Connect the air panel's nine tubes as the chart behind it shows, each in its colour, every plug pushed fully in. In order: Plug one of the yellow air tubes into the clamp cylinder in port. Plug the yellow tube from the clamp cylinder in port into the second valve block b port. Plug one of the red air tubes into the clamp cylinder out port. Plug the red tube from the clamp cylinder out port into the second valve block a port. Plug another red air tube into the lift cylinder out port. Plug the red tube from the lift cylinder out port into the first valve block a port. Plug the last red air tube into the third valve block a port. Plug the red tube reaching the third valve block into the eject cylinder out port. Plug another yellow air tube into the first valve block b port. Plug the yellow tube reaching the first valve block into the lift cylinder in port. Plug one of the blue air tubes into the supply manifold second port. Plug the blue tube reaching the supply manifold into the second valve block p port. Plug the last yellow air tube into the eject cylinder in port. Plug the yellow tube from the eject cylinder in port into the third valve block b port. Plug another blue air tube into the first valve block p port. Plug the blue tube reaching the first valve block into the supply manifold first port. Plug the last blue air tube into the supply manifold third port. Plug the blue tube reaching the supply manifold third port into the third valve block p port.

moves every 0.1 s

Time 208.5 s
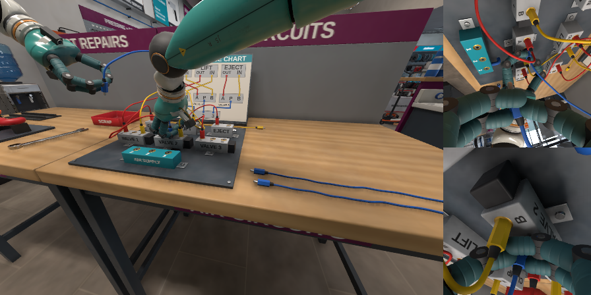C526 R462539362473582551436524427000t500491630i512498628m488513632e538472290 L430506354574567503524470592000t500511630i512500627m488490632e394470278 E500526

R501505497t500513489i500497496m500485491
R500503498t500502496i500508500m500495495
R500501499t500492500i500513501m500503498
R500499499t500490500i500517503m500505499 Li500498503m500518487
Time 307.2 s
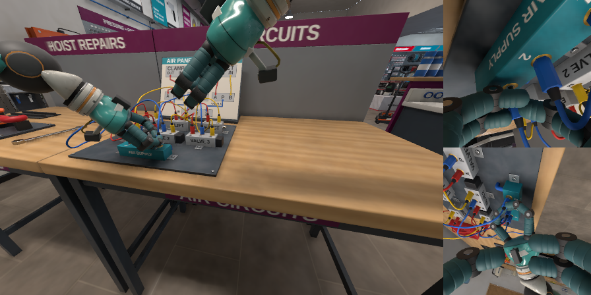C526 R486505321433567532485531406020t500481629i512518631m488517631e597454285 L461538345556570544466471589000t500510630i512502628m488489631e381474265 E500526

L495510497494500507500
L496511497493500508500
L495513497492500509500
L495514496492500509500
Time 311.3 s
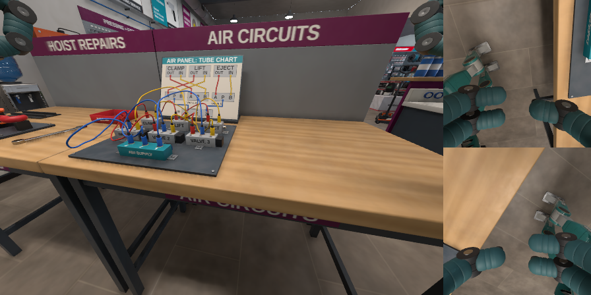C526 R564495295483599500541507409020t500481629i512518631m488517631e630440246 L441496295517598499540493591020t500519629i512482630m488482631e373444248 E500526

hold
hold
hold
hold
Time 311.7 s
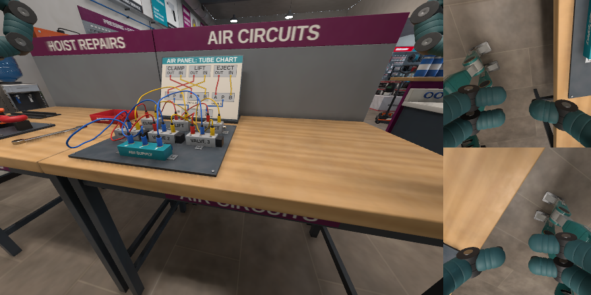C526 R564495295483599500540507409020t500481629i512518631m488517631e630440246 L441496295517598499540493592020t500519629i512482630m488482631e373444248 E500526

done
